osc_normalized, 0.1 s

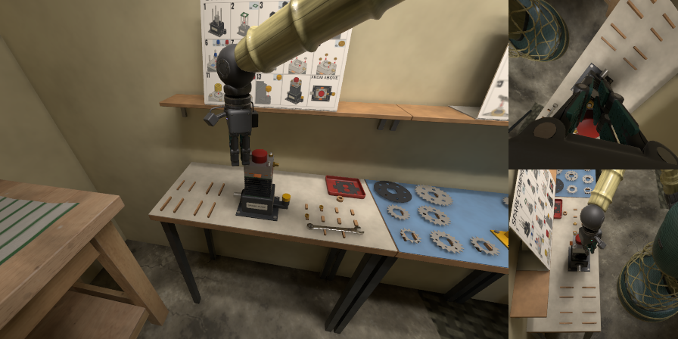R 610 53 222, 0 1 -100, 97 22 0, 12. Camera 139 2 509, 82 2 -57, 2 -100 0

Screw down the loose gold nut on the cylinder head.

[0.031, -0.003, -0.006, 0.002, 0.004, -0.317, 0.99]
